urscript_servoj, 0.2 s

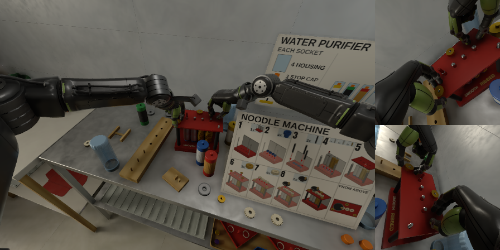R joints 88 38 -91 79 102 -41 -18, 606 -103 990, 11 15 -98, 60 78 18, 12, tips 15 33 124, 24 60 126, 7 61 125, -10 40 66, -22 39 59. L joints 99 26 -104 93 64 -59 64, 568 48 988, 1 -1 -100, -97 24 -1, 29, tips 15 -25 124, 24 -69 125, 6 -68 125, -10 -40 62, -21 -38 57. Torso joints 431. Base. Head 1 43. Camera 102 1 1405, 73 1 -68, 2 -100 0
servoj([1.5332, 0.6641, -1.5956, 1.3824, 1.7770, -0.7135, -0.3076]) # right
rq_move(223) # right
set_thumb([0.015, 0.033, 0.124]) # right
set_index([0.024, 0.060, 0.126]) # right
set_middle([0.007, 0.061, 0.125]) # right
set_ring([-0.010, 0.040, 0.066]) # right
set_little([-0.022, 0.039, 0.059]) # right
servoj([1.7315, 0.4607, -1.8137, 1.6250, 1.1251, -1.0270, 1.1106]) # left
rq_move(178) # left
set_thumb([0.015, -0.025, 0.124]) # left
set_index([0.024, -0.069, 0.125]) # left
set_middle([0.006, -0.068, 0.125]) # left
set_ring([-0.010, -0.040, 0.062]) # left
set_little([-0.021, -0.038, 0.057]) # left
set_torso([0.431])
set_base([0.000, 0.000, 0.0000])
set_head([0.0194, 0.7547])

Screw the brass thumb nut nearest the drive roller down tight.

servoj([1.5071, 0.6596, -1.6030, 1.3759, 1.7724, -0.6939, -0.3216]) # right
rq_move(209) # right
set_thumb([0.015, 0.028, 0.126]) # right
set_middle([0.007, 0.060, 0.126]) # right
set_little([-0.021, 0.039, 0.060]) # right
servoj([1.7306, 0.4376, -1.8134, 1.6166, 1.1006, -1.0773, 1.1984]) # left
set_thumb([0.015, -0.024, 0.124]) # left
set_ring([-0.010, -0.040, 0.064]) # left
set_little([-0.021, -0.038, 0.058]) # left
set_base([0.000, 0.000, -0.0003])
